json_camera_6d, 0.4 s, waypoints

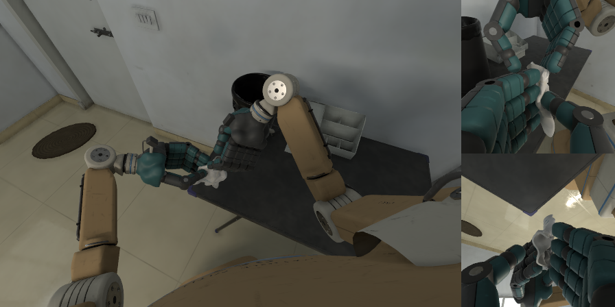R -25 8 632, -55 60 58, 27 78 -56, 42, tips 0 -36 180, 43 32 183, 14 32 183, -14 32 183, -43 32 183. L -101 48 643, 93 10 35, 15 76 -63, 0, tips 0 17 180, 43 -7 184, 14 -7 184, -14 -7 184, -43 -7 184. Camera 1488, 0 -59 -81
{"right": {"position": [-0.025, 0.008, 0.632], "rotation": [0.791, 0.151, 0.593, 0.270, 0.783, -0.560], "gripper": 0.042, "thumb": [0.000, -0.036, 0.180], "index": [0.043, 0.032, 0.183], "middle": [0.014, 0.032, 0.183], "ring": [-0.014, 0.032, 0.183], "little": [-0.043, 0.032, 0.183]}, "left": {"position": [-0.101, 0.048, 0.643], "rotation": [0.331, -0.639, -0.694, 0.155, 0.763, -0.628], "gripper": 0.000, "thumb": [0.000, 0.017, 0.180], "index": [0.043, -0.007, 0.184], "middle": [0.014, -0.007, 0.184], "ring": [-0.014, -0.007, 0.184], "little": [-0.043, -0.007, 0.184]}}

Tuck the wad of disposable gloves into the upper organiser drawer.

{"right": {"position": [-0.027, 0.014, 0.635], "rotation": [0.792, 0.151, 0.591, 0.269, 0.783, -0.560], "gripper": 0.042, "thumb": [0.000, -0.036, 0.180], "index": [0.043, 0.032, 0.183], "middle": [0.014, 0.032, 0.183], "ring": [-0.014, 0.032, 0.183], "little": [-0.043, 0.032, 0.183]}, "left": {"position": [-0.101, 0.048, 0.643], "rotation": [0.331, -0.639, -0.694, 0.154, 0.763, -0.628], "gripper": 0.000, "thumb": [0.000, -0.011, 0.166], "index": [0.043, 0.007, 0.178], "middle": [0.014, 0.007, 0.178], "ring": [-0.014, 0.007, 0.178], "little": [-0.043, 0.007, 0.178]}}
